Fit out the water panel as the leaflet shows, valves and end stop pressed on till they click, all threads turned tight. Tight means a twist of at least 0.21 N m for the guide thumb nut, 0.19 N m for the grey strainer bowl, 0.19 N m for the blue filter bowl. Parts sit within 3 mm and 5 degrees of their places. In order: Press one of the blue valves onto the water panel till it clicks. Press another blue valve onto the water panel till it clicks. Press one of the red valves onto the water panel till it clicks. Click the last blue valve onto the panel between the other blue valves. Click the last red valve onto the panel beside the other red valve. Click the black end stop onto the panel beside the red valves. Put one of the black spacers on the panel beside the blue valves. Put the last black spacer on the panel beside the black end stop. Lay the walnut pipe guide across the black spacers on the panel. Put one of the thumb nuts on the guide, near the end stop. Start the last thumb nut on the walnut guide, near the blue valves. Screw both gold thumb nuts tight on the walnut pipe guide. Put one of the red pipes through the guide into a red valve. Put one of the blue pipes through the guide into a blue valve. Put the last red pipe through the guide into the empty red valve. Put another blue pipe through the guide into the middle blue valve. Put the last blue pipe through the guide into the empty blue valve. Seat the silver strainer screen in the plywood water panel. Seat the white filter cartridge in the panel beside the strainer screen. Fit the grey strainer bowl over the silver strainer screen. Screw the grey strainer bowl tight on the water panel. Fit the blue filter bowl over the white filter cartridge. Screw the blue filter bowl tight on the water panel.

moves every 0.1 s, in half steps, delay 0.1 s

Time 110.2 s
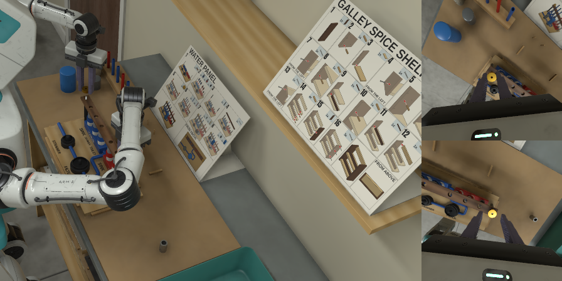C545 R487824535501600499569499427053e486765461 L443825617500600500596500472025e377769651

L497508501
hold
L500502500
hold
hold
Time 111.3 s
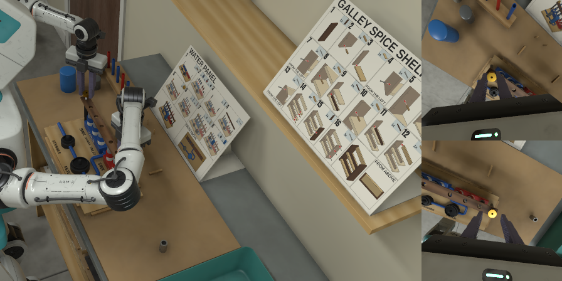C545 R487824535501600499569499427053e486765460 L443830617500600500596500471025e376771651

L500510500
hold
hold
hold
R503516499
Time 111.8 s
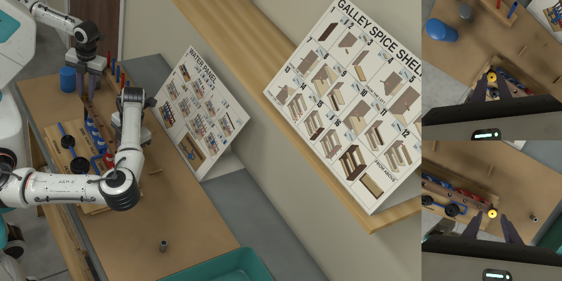C545 R487824535501600499569499427053e486765461 L443832617500600500596500471025e376771651

R505530498
R505534498
R502532501
R500518500
R500506500
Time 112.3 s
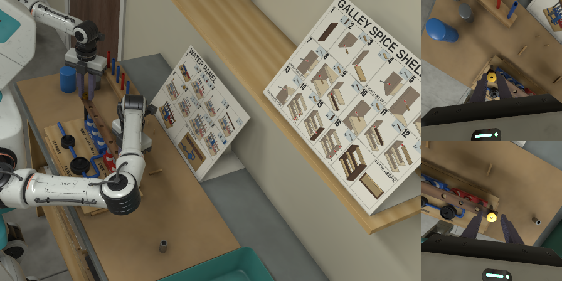C545 R487832535501600499569499428053e486768460 L443832617500600500596500471025e376771651

R500500500
R500500500502500501460
R500500500502500501460
R500500500500500500460
hold
R500500500500500500460
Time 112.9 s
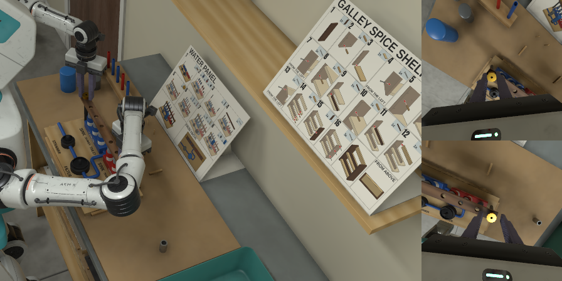C545 R487832535500600500569500428041e486769460 L443832617500600500596500471025e376771651

hold
hold
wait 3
R500500500500544500500e497488501 L500502500500542500500
R500500500500588500500 L500502500500586500500
R500500500500602500500 L500502500500602500500
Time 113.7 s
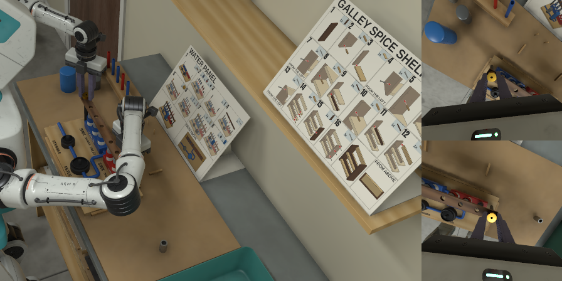C545 R487832535500600500558500419027e486768460 L443832617500600500591500459025e376771651

R500500500500602500500 L500502500500602500500
R500500500500602500500e496484500 L500502500500602500500e500504500
R500500500500604500500 L500502500501602498500
R500500500499604497500 L500502500501602498500
R500500500499604497500 L500502500500602500500
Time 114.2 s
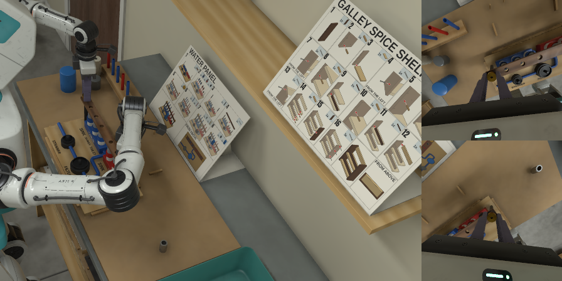C545 R487832534500600500464500407027e485765460 L443832617500600500517500401025e376773652

R500498500500602500500e496484500 L500502500502602501500e503504499
R502498501500602500500 L500502500503602499500
R502498501501604498500 L500502500500602500500
R502498501501604498500 L500502500500602500500e499506502
R502498501501604498500 L500502500501604498500
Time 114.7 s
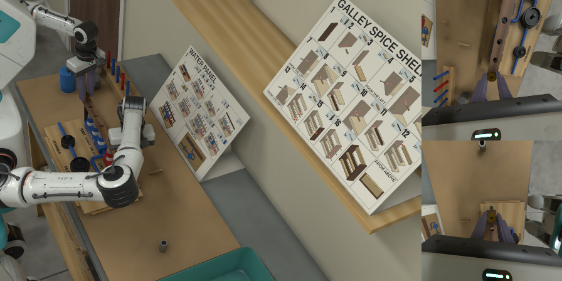C545 R487832534500600500402500479027e484761460 L443832616500600500427500431025e377775652

R502498501501604498500e493482501 L500502500500604500500
R502498501499602497500 L502502501500602500500
R502498501499602497500 L502500501501602498500e500502500
R502498501499604497500 L502500501501602498500
R502498501499604497500 L502500501500602500500
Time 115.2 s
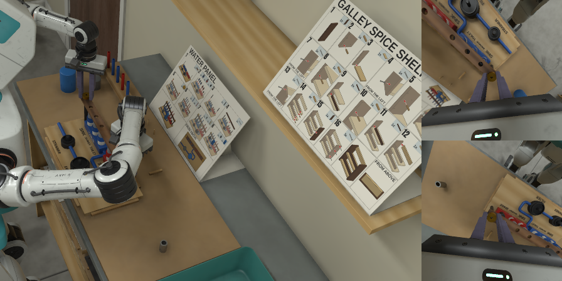C545 R487832534500600500429500571027e483757460 L443832616500600500403500523025e377777652

R502498501499604497500e491478504 L502500501500602500500e499504502
R502498501499602497500 L502500501501602498500
R502498501499602497500 L502500501501602498500
R503498499498604499500e490476506 L502500501500602500500
R503498499498604499500 L502500501500602500500
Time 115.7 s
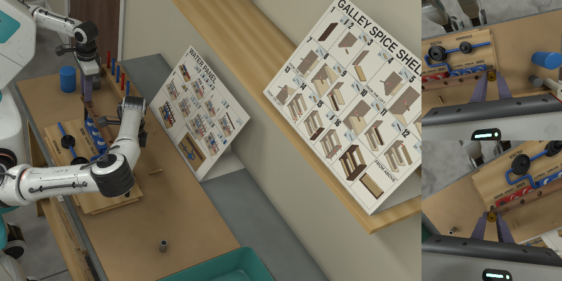C545 R487832535500600500521500598027e481753461 L442832617500600500465500594025e378779652

R501498498498604499500 L502500501500594500500e500500500
R500498500498604499500 L500500500500558500500
R500498500498596499510 L500500500500520500512
R501498498500558500500
R501498498500520500500
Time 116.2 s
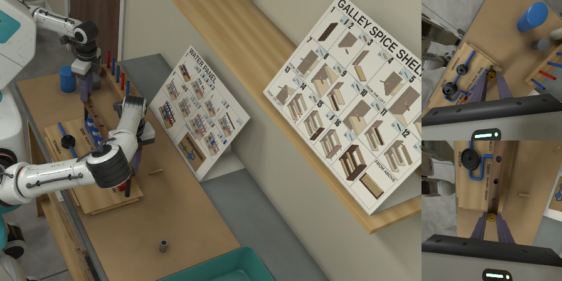C545 R487832535500600500593500537027e478747462 L443832617500600500530500596025e378779652

hold
hold
hold
R497500501500492500500 L500500500500492500500
R497500501500456500500 L500500500500456500500
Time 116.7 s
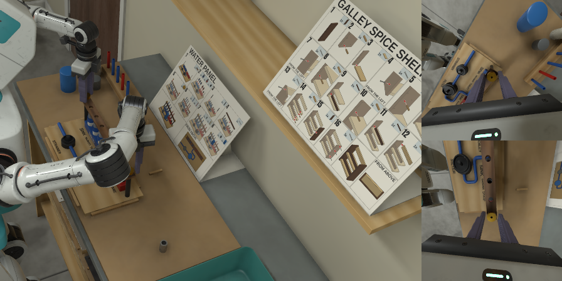C545 R488832535500600500596500529037e478747462 L443832617500600500529500596037e378779652

R500502500500416500500e508512498 L500500500500418500500
R501502498500400500500 L500500500500402500500
R500500500500398500500 L500500500500400500500
R500500500500398500500 L500502500500398500500e495494502
R500500500500400500500 L500500500500398500500
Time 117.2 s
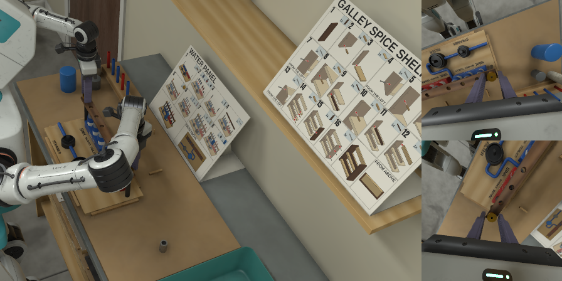C545 R487832535500600500552500585037e480750461 L443832617500600500459500591037e378779652

R500500500500400500500 L500500500500398500500
R500500500499398502500 L500500500500398500500e498490499
R503500499499398502500 L500500500500398500500
R500500500500398500500e504512497 L500500500500398500500
R498500499500398500500 L500500500500398500500
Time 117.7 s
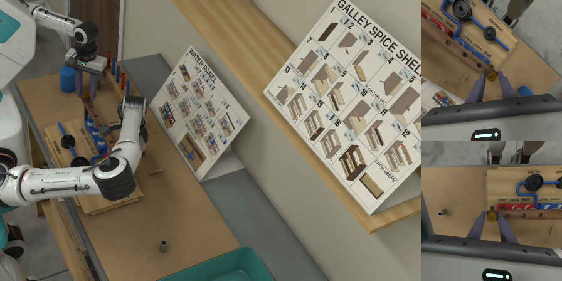C545 R488832535500600500458500591037e483756460 L443832617500600500401500516037e377776652

R500500500500398500500 L500500500500398500500
R502500501500398500500 L500500500500398500500e498490499
R500502500499398502500 L500500500500400500500
R500500500499400502500e504510500 L500498500500400500500
R500500500500400500500 L500500500500398500500
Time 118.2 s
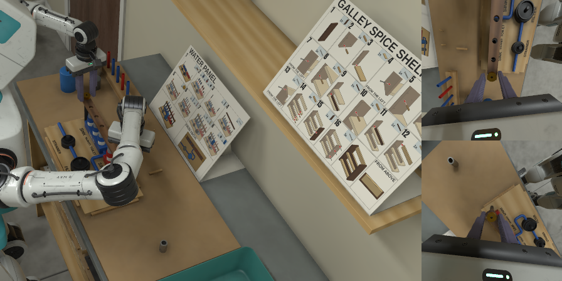C545 R487832535500600500401500515037e484760460 L443832617501600500431501427037e377775652

R500500500502398501500 L500500500500398500500
R500502500499398502500e504512497 L500500500498398499500
R500500500499398502500 L500500500498398499500e496492500
R499500502500398500500 L499500502499398502500
R500500500500398500500 L500500500499398502500
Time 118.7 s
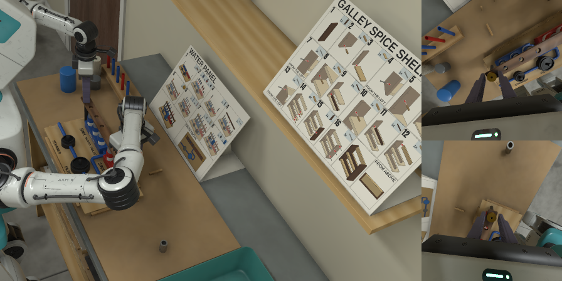C545 R487832535500600500440500420037e485764460 L443832617501600500532500405037e377773652

R500500500499398502500 L501500498500398500500e498490499
R500500500499400502500 L500500500500398500500
R500500500500398500500e502506501 L500500500500400500500
R500500500500398500500 L500500500500400500500
R500500500500398500500 L500500500500398500500e496492500
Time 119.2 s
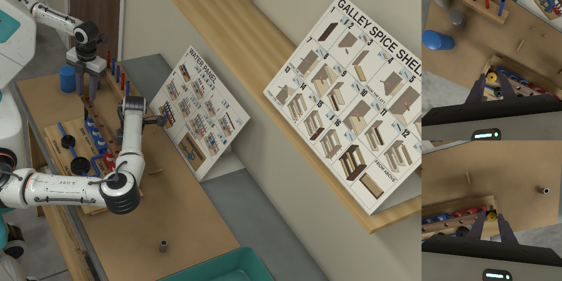C545 R487832535500600500533500406037e486767460 L443832617500600500596500474037e377771651

R500500500500398500500 L500500500498398499500
R500500500500406500500 L500500500498406499500
R500500500500442500500e500500500 L498500499500442500500
L500500500500480500500
L500500500
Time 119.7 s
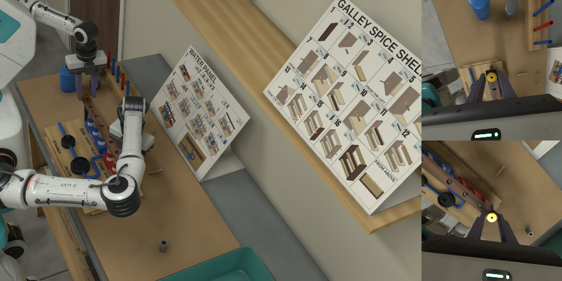C545 R487832535500600500588500452037e487769460 L443832617500600500589500546037e376770651

hold
R500500500500500500463 L500500500500500500463
hold
hold
hold
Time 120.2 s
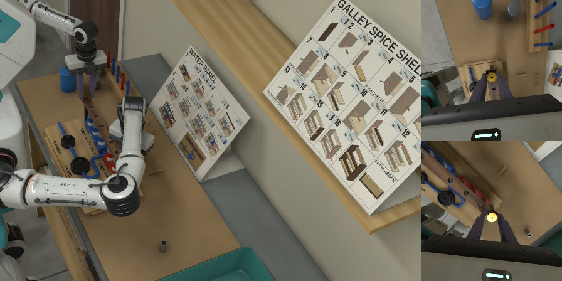C545 R487832535500600500588500453037e486769460 L443832617500600500588500547025e376770651

hold
hold
R500500500500508500500 L500500500500508500500
R500500500500544500500 L500500500500544500500e501494498
R500500500500582500500 L500500500500582500500
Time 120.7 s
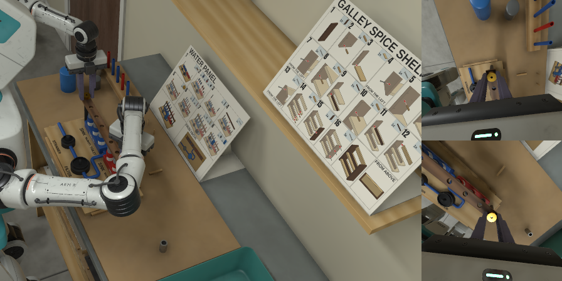C545 R487832535500600500581500441027e486769460 L443832617500600500594500533025e376769651

R500500500500598500500 L500500500500598500500
R500500500500602500500 L500500500500602500500
R500500500500602500500e496484503 L500500500501602498500
R500500500498602499500 L500500500501602498500
R500500500498602499500 L500500500500602500500e500500500
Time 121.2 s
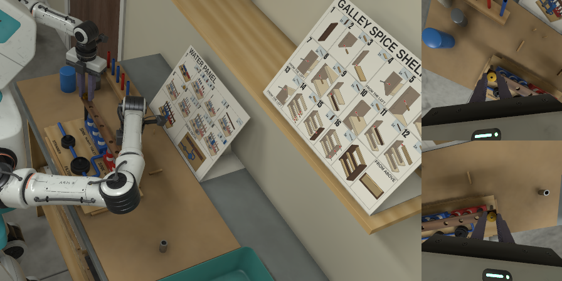C545 R487832535500600500497500400027e486766460 L443832617500600500581500441025e376772652

R500500500500602500500 L500500500500602500500
R500500500499602497500 L500500500501602498500
R500500500498602499500e496484500 L500500500500602500500
R500500500500602500500 L500500500500602500500
R500500500501602498500 L500500500501602498500
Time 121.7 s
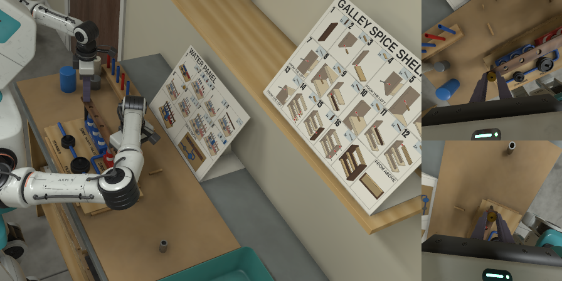C545 R487832535500600500415500447027e485763460 L443832617500600500496500400025e377774652

R500500500501602498500 L500500500500602500500e500500500
R500500500500602500500 L500500500500602500500
R500500500501602498500e493480501 L500500500501602498500
R500500500499602497500 L500500500500602500500
R500498500498602499500 L500500500500602500500
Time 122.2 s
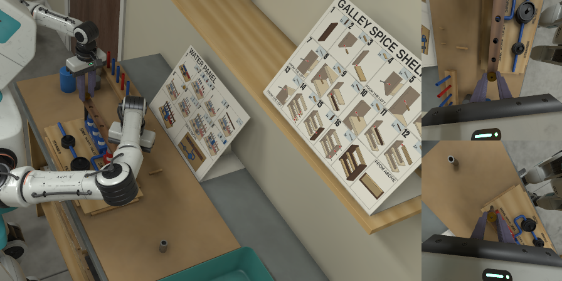C545 R488832535500600500405500532027e484760460 L443832617500600500420500440025e377775652

R500498500500602500500 L500500500501602498500
R500498500501602498500 L500500500501602498500e497500501
R500498500499602497500 L500498500500602500500
R500498500499600497500e491476504 L500498500500602500500
R500498500498600499500 L500498500500602500500
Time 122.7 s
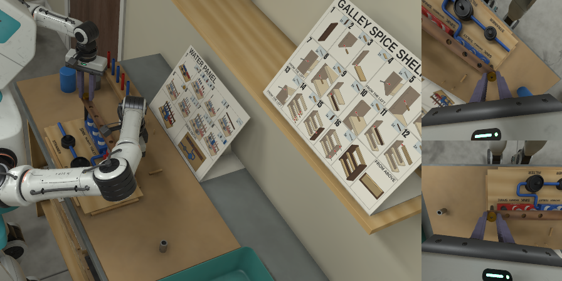C545 R488832535500600500474500597027e482756460 L443832617500600500406500533025e378777652

R500498500498602499500 L500498500500602500500
R500498500500602500500 L500498500500602500500
R500498500498602499500e488476505 L500498500500602500500e497500501
R500498500498602499500 L500498500500602500500
R500498500499602497500 L500498500500602500500
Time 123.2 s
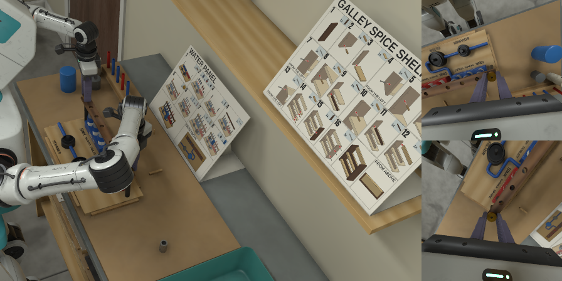C545 R488832535500600500573500568027e479749462 L443832617500600500485500599025e378779652

R500498500501596498510 L500498500500594500512
R500498500500558500500 L500498500500558500500
R500498500500520500500
hold
L500500500500500500500
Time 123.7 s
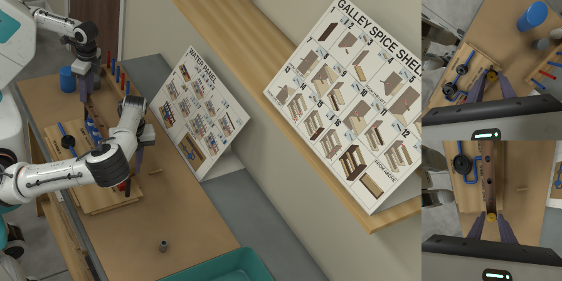C545 R488832535500600500596500528037e478747462 L443832617500600500530500596037e378780652

hold
R500500500500492500500 L500502500500492500500
R500500500500456500500 L498500499500456500500e495492502
R500502500500416500500 L498500499500418500500
R500502500500400500500 L500500500500402500500
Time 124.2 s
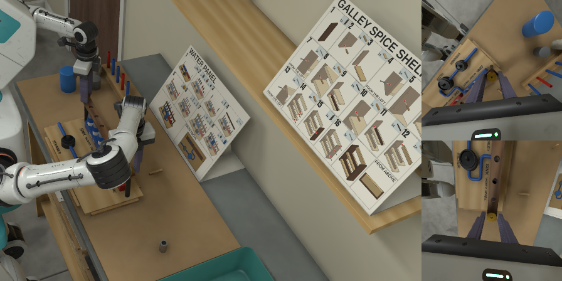C545 R488832535500600500586500550037e479748462 L443832617500600500507500600037e378779652

R500500500499400502500e506514497 L502502501500398500500
R500498500500400500500 L500500500498398499500e496488500
R499500502500398500500 L500498500498398499500
R498500499500398500500 L500498500500398500500
R500500500500398500500 L500502500500398500500
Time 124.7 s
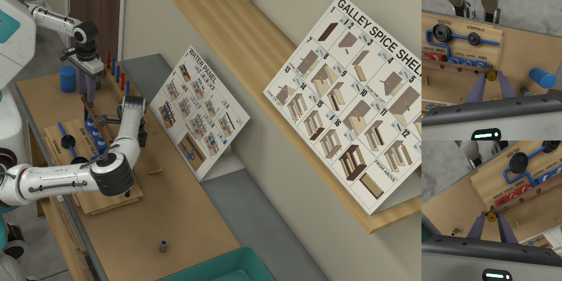C545 R487832535500600500507500600037e481753461 L443832617501600500421501561037e377777652

R501500498500398500500 L500500500500398500500
R500500500499398502500e505514498 L500500500500398500500e498490499
R500500500499398502500 L500500500500400500500
R500500500500398500500 L500500500499400502500
R500500500500398500500 L500500500499398502500
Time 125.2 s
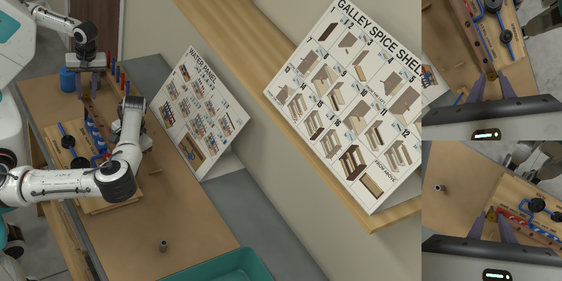C545 R487832535500600500420500561037e483758460 L443832617501600500405501469037e377776652

R500502500499400502500e504510500 L500500500500398500500e498490499
R502500501499400502500 L500500500500398500500
R500500500500398500500 L500498500500398500500
R500500500502398501500 L500500500500398500500
R500500500501398503500e503510499 L500500500500398500500e496490500
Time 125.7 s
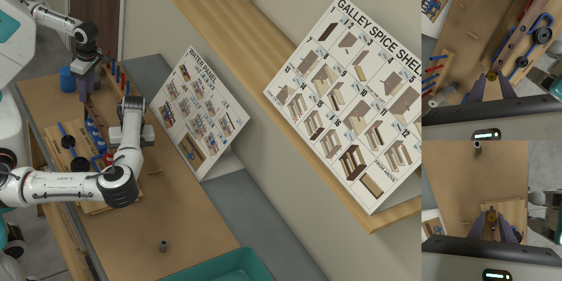C545 R487832535500600500409500459037e485763460 L443832617500600500483500401037e377774652

R500500500499398502500 L500500500498398499500
R500500500500398500500 L500500500498398499500
R500500500500398500500 L500500500500398500500
R500500500500398500500e502508501 L500500500500400500500e498488499
R500500500500398500500 L500500500500400500500
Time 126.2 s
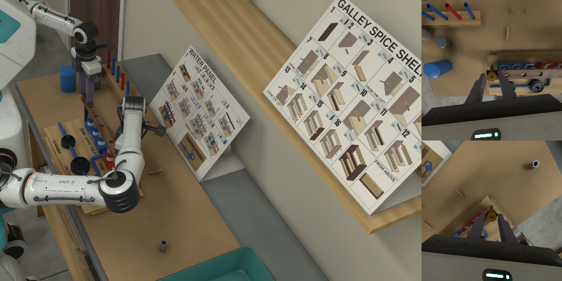C545 R487832534500600500474500403037e486766460 L443832617500600500566500425037e376773652

R500500500500400500500 L500500500500398500500
R500500500499400502500 L500500500498398499500
R500500500499398502500e503506504 L500500500498398499500e496490498
R500500500500398500500 L500500500500398500500
R500500500500406500500 L500498500500406500500
